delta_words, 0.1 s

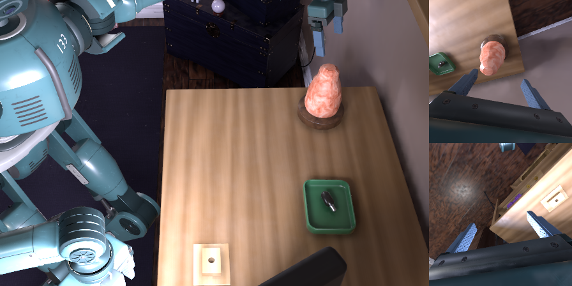R -180 850 384, 0 100 0, 54 0 84, 110. L 286 842 1055, 21 97 -13, 54 0 84, 94. Base. Camera 1823, 0 76 65, 100 0 0

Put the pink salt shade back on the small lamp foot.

R right 0 L left 5 up 8 away 46 tipaway 0 open 4 B500500500
